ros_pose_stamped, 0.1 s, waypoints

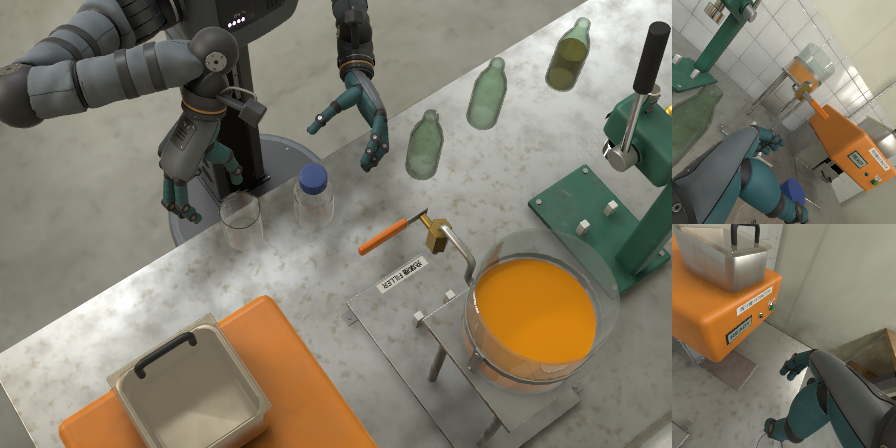R 376 -232 1138, 26 15 -95, 10 -99 -12, 64, tips 15 7 124, 24 86 125, 6 86 125, -10 40 66, -21 39 59. L 340 17 991, 35 -93 -10, -94 -35 1, 90, tips 15 6 124, 21 -99 126, 4 -99 125, -12 -100 122, -28 -99 105. Camera 948 -432 2271, -35 25 -90, 57 82 1
right_pose: {position: {x: 0.3762, y: -0.2322, z: 1.1382}, orientation: {x: -0.987, y: -0.044, z: -0.136, w: 0.068}}
right_gripper: {position: 0.0639}
right_thumb: {thumb_x: 0.0151, thumb_y: 0.0074, thumb_z: 0.1243}
right_index: {index_x: 0.0236, index_y: 0.0863, index_z: 0.1254}
right_middle: {middle_x: 0.0065, middle_y: 0.0861, middle_z: 0.1254}
right_ring: {ring_x: -0.0100, ring_y: 0.0401, ring_z: 0.0663}
right_little: {little_x: -0.0210, little_y: 0.0389, little_z: 0.0593}
left_pose: {position: {x: 0.3398, y: 0.0167, z: 0.9913}, orientation: {x: 0.612, y: -0.420, z: 0.549, w: 0.384}}
left_gripper: {position: 0.0899}
left_thumb: {thumb_x: 0.0151, thumb_y: 0.0057, thumb_z: 0.1243}
left_index: {index_x: 0.0210, index_y: -0.0993, index_z: 0.1257}
left_middle: {middle_x: 0.0040, middle_y: -0.0992, middle_z: 0.1252}
left_ring: {ring_x: -0.0125, ring_y: -0.1001, ring_z: 0.1216}
left_little: {little_x: -0.0282, little_y: -0.0992, little_z: 0.1045}

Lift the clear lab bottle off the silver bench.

right_pose: {position: {x: 0.3784, y: -0.2234, z: 1.1288}, orientation: {x: -0.993, y: -0.020, z: -0.106, w: 0.053}}
right_gripper: {position: 0.0631}
right_thumb: {thumb_x: 0.0152, thumb_y: 0.0087, thumb_z: 0.1243}
right_index: {index_x: 0.0235, index_y: 0.0866, index_z: 0.1254}
right_middle: {middle_x: 0.0060, middle_y: 0.0867, middle_z: 0.1253}
right_ring: {ring_x: -0.0104, ring_y: 0.0400, ring_z: 0.0670}
right_little: {little_x: -0.0206, little_y: 0.0389, little_z: 0.0591}
left_pose: {position: {x: 0.3317, y: 0.0207, z: 0.9712}, orientation: {x: 0.634, y: -0.410, z: 0.547, w: 0.362}}
left_gripper: {position: 0.0900}
left_thumb: {thumb_x: 0.0152, thumb_y: 0.0059, thumb_z: 0.1245}
left_index: {index_x: 0.0210, index_y: -0.0993, index_z: 0.1259}
left_middle: {middle_x: 0.0041, middle_y: -0.0985, middle_z: 0.1253}
left_ring: {ring_x: -0.0125, ring_y: -0.1004, ring_z: 0.1216}
left_little: {little_x: -0.0282, little_y: -0.1001, little_z: 0.1045}
